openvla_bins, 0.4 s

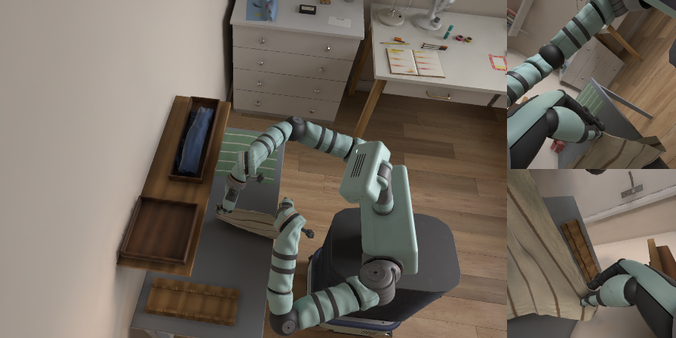R -107 135 1265, -45 38 81, -19 85 -50, 0, tips 12 38 105, 19 44 106, 2 40 106. L 98 154 1260, -17 46 87, -14 86 -49, 0, tips 11 -37 105, 19 -39 104, 2 -40 106. Base. Camera 2111, 4 -55 -83

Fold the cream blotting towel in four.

124 114 120 134 123 132 0 128 128 128 128 128 128 128 128 128 124 114 120 132 128 128 0 128 128 128 128 128 128 128 128 128 128 128 128
